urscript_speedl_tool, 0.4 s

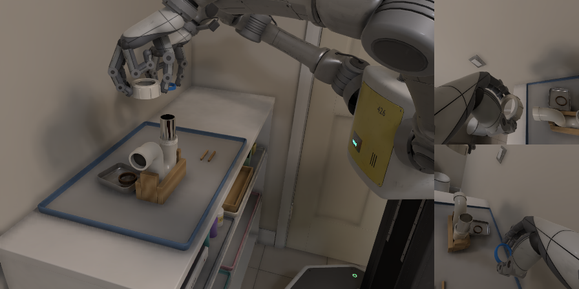R -125 309 959, 0 100 0, -90 0 -43, 43, tips 14 21 134, 25 79 135, 6 80 136, -11 45 64. L -128 219 653, 0 100 0, 97 0 25, 50, tips 13 -17 134, 27 -84 135, 7 -83 135, -11 -47 60. Camera 539, 2 46 89, 100 -4 0

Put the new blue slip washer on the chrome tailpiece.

speedl(in_tool([0.215, 0.073, -0.002, 0.01, 0.00, 0.00]), a=5) # right
rq_move(188) # right
set_thumb([0.000, 0.000, 0.000]) # right
set_index([0.000, 0.000, 0.000]) # right
set_middle([0.000, 0.000, 0.000]) # right
set_ring([0.000, 0.000, 0.000]) # right
speedl(in_tool([-0.001, 0.000, 0.000, 0.00, 0.00, 0.00]), a=5) # left
rq_move(169) # left
set_thumb([0.000, 0.000, 0.000]) # left
set_index([0.000, 0.000, 0.000]) # left
set_middle([0.000, 0.000, 0.000]) # left
set_ring([0.000, 0.000, 0.000]) # left
